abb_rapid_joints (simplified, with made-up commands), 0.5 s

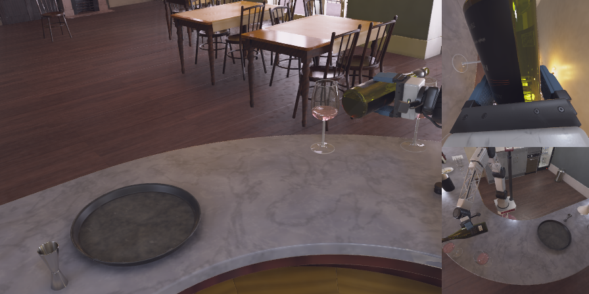R joints 36 -3 26 95 107 60 -37, 787 -371 1290, 94 33 -2, 0 6 100, 79. Camera 76 517 1709, 78 -43 -46, -51 -86 -6
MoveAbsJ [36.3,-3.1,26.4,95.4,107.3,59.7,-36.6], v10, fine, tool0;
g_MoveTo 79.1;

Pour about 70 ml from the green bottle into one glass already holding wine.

MoveAbsJ [36.3,-3.1,26.2,95.3,107.5,59.8,-35.4], v20, fine, tool0;
g_MoveTo 69.1;
